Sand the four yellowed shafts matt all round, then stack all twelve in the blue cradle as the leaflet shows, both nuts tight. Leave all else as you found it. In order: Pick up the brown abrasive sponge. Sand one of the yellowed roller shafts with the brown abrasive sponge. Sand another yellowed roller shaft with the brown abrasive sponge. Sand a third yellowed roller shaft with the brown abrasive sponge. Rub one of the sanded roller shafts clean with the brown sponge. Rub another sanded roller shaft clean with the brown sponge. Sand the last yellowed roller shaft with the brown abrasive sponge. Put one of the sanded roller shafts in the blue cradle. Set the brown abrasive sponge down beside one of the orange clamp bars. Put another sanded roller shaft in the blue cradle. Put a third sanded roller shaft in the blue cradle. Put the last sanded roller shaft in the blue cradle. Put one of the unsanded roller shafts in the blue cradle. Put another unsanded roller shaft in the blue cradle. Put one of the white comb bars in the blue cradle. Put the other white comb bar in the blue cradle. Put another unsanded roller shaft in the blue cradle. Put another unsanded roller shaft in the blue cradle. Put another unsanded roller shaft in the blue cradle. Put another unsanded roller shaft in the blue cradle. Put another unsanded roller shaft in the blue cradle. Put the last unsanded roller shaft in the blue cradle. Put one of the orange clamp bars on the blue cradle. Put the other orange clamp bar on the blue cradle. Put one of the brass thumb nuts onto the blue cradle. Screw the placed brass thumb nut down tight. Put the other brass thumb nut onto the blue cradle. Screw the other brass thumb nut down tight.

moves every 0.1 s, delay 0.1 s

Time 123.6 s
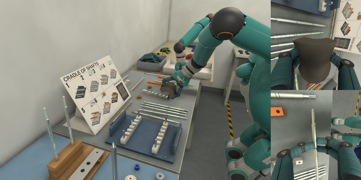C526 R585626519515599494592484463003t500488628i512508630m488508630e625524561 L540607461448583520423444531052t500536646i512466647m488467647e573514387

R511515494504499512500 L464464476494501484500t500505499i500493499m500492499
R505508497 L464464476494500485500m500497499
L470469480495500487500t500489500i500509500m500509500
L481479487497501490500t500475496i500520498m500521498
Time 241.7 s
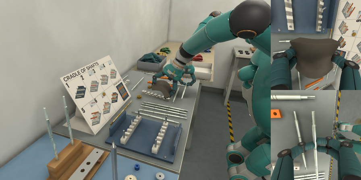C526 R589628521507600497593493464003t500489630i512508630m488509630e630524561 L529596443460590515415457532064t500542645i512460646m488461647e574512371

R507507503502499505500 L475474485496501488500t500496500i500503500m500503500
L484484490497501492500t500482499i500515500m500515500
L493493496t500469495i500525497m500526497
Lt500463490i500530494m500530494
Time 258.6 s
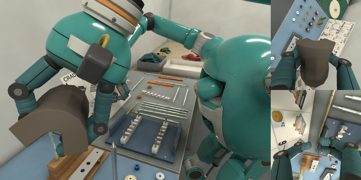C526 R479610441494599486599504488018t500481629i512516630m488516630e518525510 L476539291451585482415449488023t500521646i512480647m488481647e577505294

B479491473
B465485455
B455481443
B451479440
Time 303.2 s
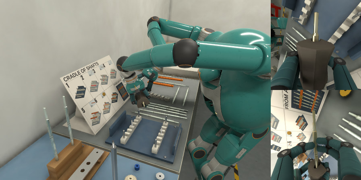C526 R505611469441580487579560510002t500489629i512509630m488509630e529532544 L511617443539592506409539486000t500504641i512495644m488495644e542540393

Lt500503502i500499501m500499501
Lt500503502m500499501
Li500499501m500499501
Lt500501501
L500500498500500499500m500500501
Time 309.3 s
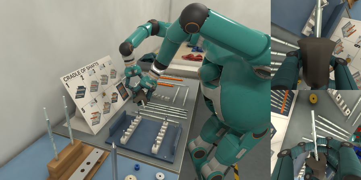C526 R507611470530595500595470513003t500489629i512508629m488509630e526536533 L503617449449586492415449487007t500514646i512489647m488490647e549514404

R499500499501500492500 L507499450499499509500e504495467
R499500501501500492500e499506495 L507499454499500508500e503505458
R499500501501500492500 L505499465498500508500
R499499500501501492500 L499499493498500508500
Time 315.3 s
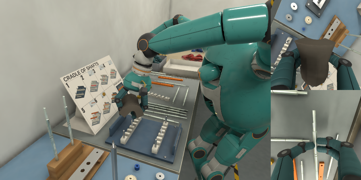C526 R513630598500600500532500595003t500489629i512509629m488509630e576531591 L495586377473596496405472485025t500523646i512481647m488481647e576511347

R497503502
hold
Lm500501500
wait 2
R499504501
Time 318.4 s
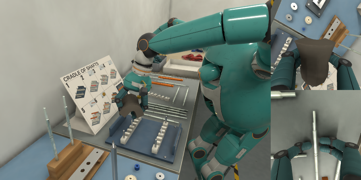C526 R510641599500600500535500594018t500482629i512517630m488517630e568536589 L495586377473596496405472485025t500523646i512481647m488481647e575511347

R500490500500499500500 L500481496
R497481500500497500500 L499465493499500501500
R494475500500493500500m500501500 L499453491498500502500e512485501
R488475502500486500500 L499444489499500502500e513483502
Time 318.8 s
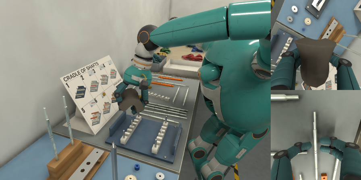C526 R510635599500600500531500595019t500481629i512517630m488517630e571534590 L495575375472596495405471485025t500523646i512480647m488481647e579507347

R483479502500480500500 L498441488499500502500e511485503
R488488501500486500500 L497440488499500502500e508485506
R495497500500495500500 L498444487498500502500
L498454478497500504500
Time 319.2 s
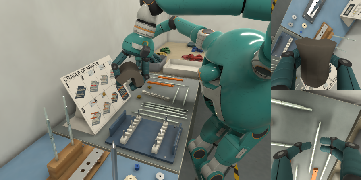C526 R505628600500600500511500599020t500481629i512517630m488518631e570533589 L494550369469595494406468486025t500523646i512480647m488481647e583501349

L497468466496499506500
L495484452495499509500
L494496445494499511500
L495501449494499510500
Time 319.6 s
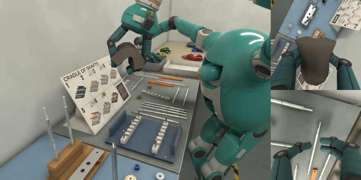C526 R504628600500600500511500599020t500481629i512517630m488518631e570534589 L493538353459590488410457487025t500523646i512480647m488481647e589502344

L496501460495500507500
L498500478497500504500e507502495
L499500493
hold
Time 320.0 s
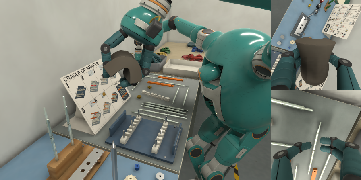C526 R504628600500600500511500599020t500481629i512517630m488518631e570534589 L491538338451585482415449490025t500523646i512480647m488481647e592504341

hold
L500500500
B501504496
B504510489
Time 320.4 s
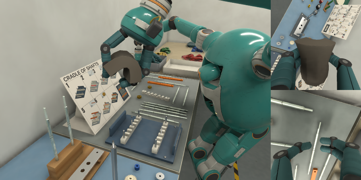C526 R505628600500600500511500599020t500481629i512517630m488518631e570534589 L491538339451585482415449490025t500523646i512480647m488481647e592504340

R500499499 B508516482
B511522476
B513528471
B515531466
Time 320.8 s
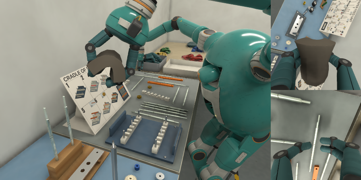C526 R512628599500600500518500598020t500481629i512517630m488518631e576534583 L479538339450585486414449496025t500523646i512480647m488481647e580504334

L500500499 B516533464
B516533464
B515532465
B514530467
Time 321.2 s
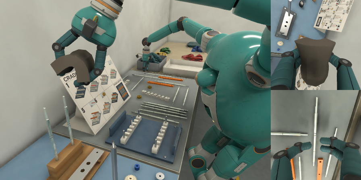C526 R522628595500600500529500596020t500481629i512517630m488518631e585534573 L462538340449585491414449505025t500523646i512480647m488481647e562504325

B512526471
B510521477
B507515484
B504508491
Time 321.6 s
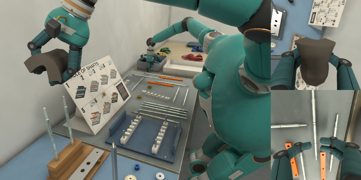C526 R529628592500600500535500594020t500481629i512517630m488518631e590534566 L450538342448585495415449511025t500523646i512480647m488481647e549504320

hold
hold
hold
hold
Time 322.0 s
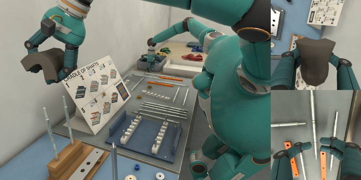C526 R530628593500600500536500593020t500481629i512517630m488518631e590534566 L450538344448585495415449512025t500523646i512480647m488481647e548504320

hold
R488500503
R478500506
R483500504
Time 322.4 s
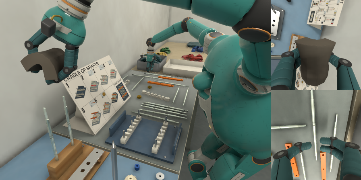C526 R525628594500600500536500593020t500481629i512517630m488518631e585535565 L450538343448585495415449512025t500523646i512480647m488481647e548504319

R494500501
hold
hold
hold
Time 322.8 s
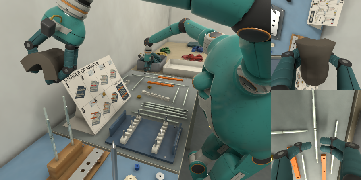C526 R523628594500600500536500593020t500481629i512517630m488518631e584536565 L450538343448585495415449512025t500523646i512480647m488481647e548504319

hold
R500504500
R500509500
R500516500
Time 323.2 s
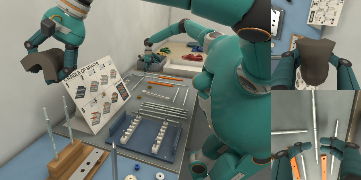C526 R524630594500600500536500593020t500481629i512517630m488518631e583536564 L450538343448585495415449512025t500523646i512480647m488481647e548504319

R499522501500499500500
R499523501
R499520500
R500514500
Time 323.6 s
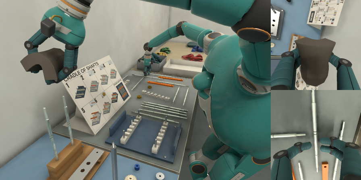C526 R523639594500600500535500594020t500481629i512517630m488518631e580540564 L450538343448585495415449512025t500523646i512480647m488481647e548504319

R500509500
R500504500
hold
hold
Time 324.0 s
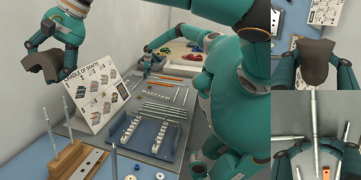C526 R523642594500600500535500594020t500481629i512517630m488518631e578542564 L450538343448585495415449512025t500523646i512480647m488481647e548504319

Rt500505500i500496500m500496500
Rm500495500
Rt500505500i500496500m500495500
Rt500504500i500496500m500495500
Ri500496500m500495500
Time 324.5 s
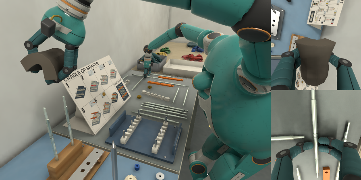C526 R523642594500600500535500594011t500486629i512514630m488514631e578542564 L450538343448585495415449512025t500523646i512480647m488481647e548504319

Rt500503500i500496500m500495500
Rt500503500i500496500m500495500
Rt500499500i500496501m500501500
Rt500503498i500498499m500497498
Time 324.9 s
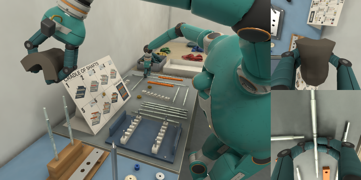C526 R523642594500600500535500594005t500488630i512510631m488510631e578542564 L450538343448585495415449512025t500523646i512480647m488481647e548504319

R500501500t500508494i500494496m500493495
Rt500506496i500497497m500495497
Rt500505497i500497498m500496498
hold
Rt500506497i500496498m500495498
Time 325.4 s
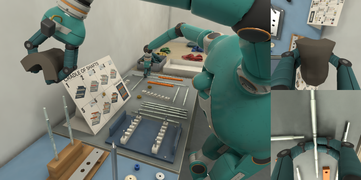C526 R523642594500600500535500594004t500488629i512509630m488509630e578542564 L450538343448585495415449512025t500523646i512480647m488481647e548504319

hold
R500500500
R500498500t500507496i500494497m500494498
R500494500
R500484500t500508495i500493496m500492497
R500476496500498500500
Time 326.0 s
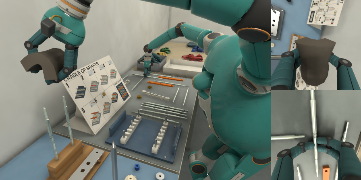C526 R523639594500600500535500594004t500488630i512509630m488509631e580541564 L449538343448585495415449512025t500523646i512480647m488481647e548504319

R498471479500491500500t500510494i500492495m500492495
R496469461500484499500e517479500
R494468450500479499500t500511493i500491495m500491495e517480500
R494469445499476500500e515485500
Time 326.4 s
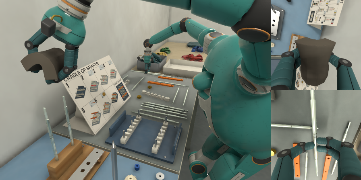C526 R522626580500600501514499599004t500488630i512509630m488509631e587532565 L450538343448585495415449512025t500523646i512480647m488481647e548504319

R494469444499475500500
R495472443499475499500t500512492i500490494m500490494
R493472443499475499500
R493475442499474499500t500513491m500489493
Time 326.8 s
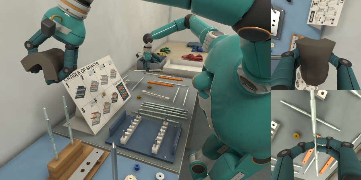C526 R520613556500600501477499597004t500488630i512509630m488509631e590528564 L450538343448585495415449512025t500523646i512480647m488481647e548504319

R493480440499474500500
R493485439499473500500t500514490i500489493m500488493
R493492438499473499500e473491490
R493496437500472499500
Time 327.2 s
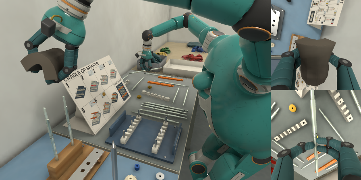C526 R518606530500600500440500580004t500488630i512509630m488509631e582526562 L450538343448585495415449512025t500523646i512480647m488481647e548504319

R493498436500472500500t500515489i500488492m500487492
R494499436499472500500
R494500436499471500500t500516489i500487492m500486492
R493500436500472500500e456496471
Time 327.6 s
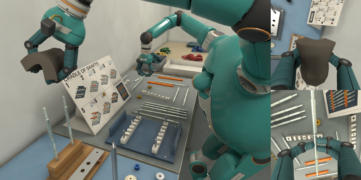C526 R516606502500600500412500547004t500488630i512509630m488509631e565524553 L450538343448585495415449512025t500523646i512480647m488481647e548504319

R493500436500472500500t500517487i500486491m500486491e456494466
R493499436499472500500e458496462
R494499436499472500500t500518486m500485490e460498458
R494499436500471500500
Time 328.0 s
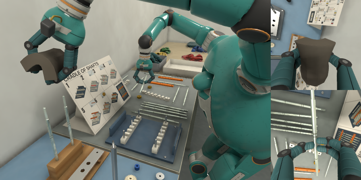C526 R513606474500600500400500507003t500489630i512509631m488509631e546522537 L450538343448585495415449512025t500523646i512480647m488481647e548504319

R494500437500471500500t500519486i500485490m500484490
R494503437500472500500
R493504437500472500500e473507448
R494507437499472500500e477509446
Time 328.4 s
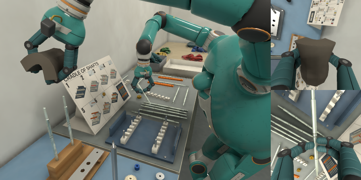C526 R511607450500600501405501469003t500489630i512509631m488509631e535524520 L450538343448585495415449512025t500523646i512480647m488481647e548504319

R494510438499472501500e481513445
R494513439500473501500e485517445
R493514439500473501500e489520443
R494516439500472501500e494522442
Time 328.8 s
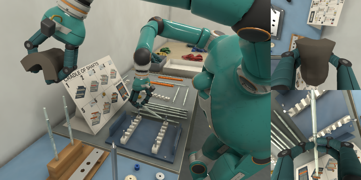C526 R509612420500600500429501429003t500489630i512509631m488509631e526532489 L450538343448585495415449512025t500523646i512480647m488481647e548504319

R494516442500473501500t500519485i500484489m500483489e499523443
R494513446500476501500e505521447
R496511460500482500500e506517459
R497506475499489501500
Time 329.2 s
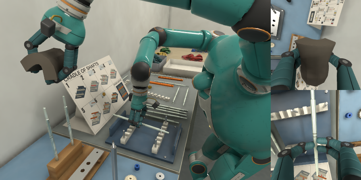C526 R507618397501600501458501409003t500489630i512509631m488509631e527541466 L450538343448585495415449512025t500523646i512480647m488481647e548504319

R498503489499495501500
hold
hold
hold
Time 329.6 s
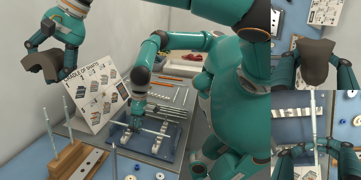C526 R507619394500600500463500407003t500489630i512509631m488509631e527542464 L450538343448585495415449512025t500523646i512480647m488481647e548504319

hold
R502505501
R505510501500499500500
R507516501
R507521502
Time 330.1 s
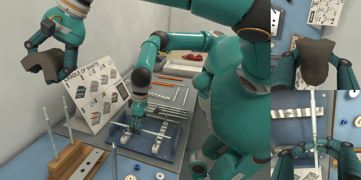C526 R508622394500600500463500407003t500489630i512509631m488509631e527544464 L450538343448585495415449512025t500523646i512480647m488481647e548504319

R505523502
R502522500
R500518500
R500513500e501505496
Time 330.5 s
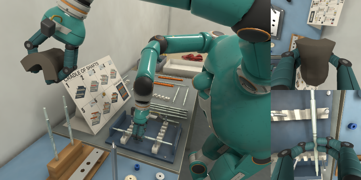C526 R510632395500600500463500407003t500489630i512509631m488509631e527550464 L450538343448585495415449512025t500523646i512480647m488481647e548504319

R500508500
R500505500
hold
R500501500
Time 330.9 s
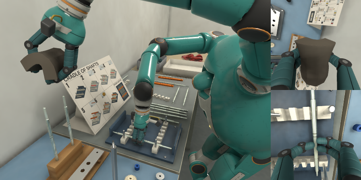C526 R510635395500600500463500407003t500489630i512509631m488509631e527551463 L450538343448585495415449512025t500523646i512480647m488481647e548504319

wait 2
Rt500511493i500492495m500491495
Rt500500501i500499500m500499500
R500501500501499500500t500498500i500501500m500501500
Rt500497500i500503500m500503500
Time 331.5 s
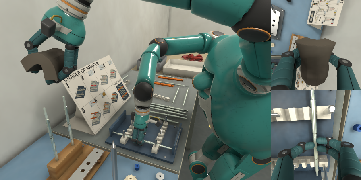C526 R510635395500600500464500407004t500488631i512509631m488509632e528551463 L450538343448585495415449512025t500523646i512480647m488481647e548504319

R500502501500500500500t500496500i500505500m500505500
Rt500493500i500507500m500509500
Rt500495499m500506499
Rt500498499
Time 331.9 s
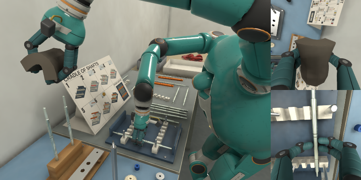C526 R510636395500600500464500407017t500482630i512515631m488516631e527551463 L450538343448585495415449512025t500523646i512480647m488481647e548504319

hold
hold
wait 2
R500495499
R500488499 L501500501
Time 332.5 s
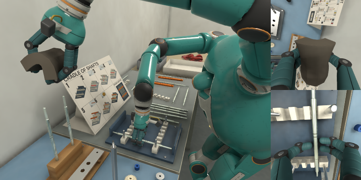C526 R510635395500600500464500407018t500482629i512517631m488517630e527551463 L450538343448585495415449512025t500523646i512480647m488481647e548504319

R500479500 L504500508499502499500
R500471502 L508500518497505498500
R498464508 L515499533495509496500
R495461519500500501500e497471520 L522499545494512494500
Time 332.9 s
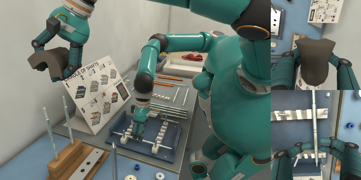C526 R510625395500600500464500407018t500482629i512517631m488517630e527546465 L452538349450586495415451518025t500523646i512480647m488481647e548504320

R492466535501500503500 L526499553493514493500
R489472550502500504500 L528500557493515493500
R487476557501500504500 L528501557493515492500e493486524
R486476558501500504500 L527499556494516492500e493485527
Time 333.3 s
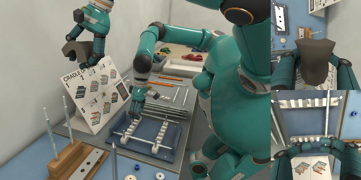C526 R504610415493600501464499407018t500482629i512517631m488517630e526532485 L465538375459591496417464543025t500523646i512480647m488481647e545497329

R487476558502500504500 L527499556494516493500e491487529
R487475557502500505500 L528499556495516493500e491488531
R486475557502501505500 L528500556495516493500e491489534
R486476557502500504500e519484545 L527500556495516493500e491491536
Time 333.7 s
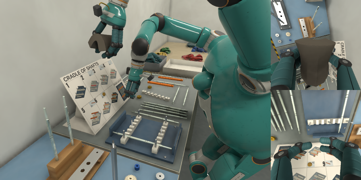C526 R498599440486599503464498407018t500482629i512517631m488517630e530524508 L477538400467595497427477565025t500523646i512480647m488481647e541492343

R487476557502500504500e522485544 L527499557496517493500e491492538
R487476557502500505500e524488542 L527500556497517492500e491494540
R487476557502500505500e526491541 L527501556497517493500
R487476557501500505500e528493539 L527501555497516493500
